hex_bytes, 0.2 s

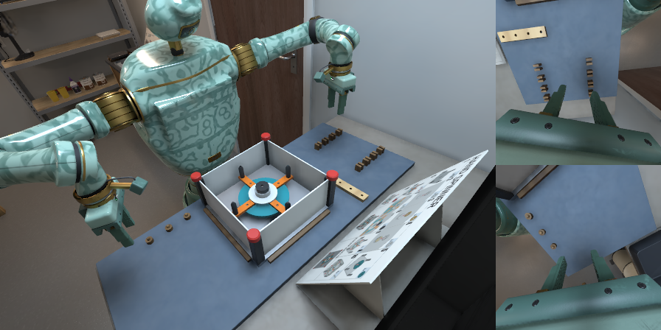R -337 451 338, 1 100 0, 31 0 -95, 46. L 244 452 786, 0 100 0, -31 0 95, 46. Base. Camera 1452, -9 65 76, 99 13 0

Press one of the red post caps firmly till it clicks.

7D582A804800800800941800800800800800800942800800800
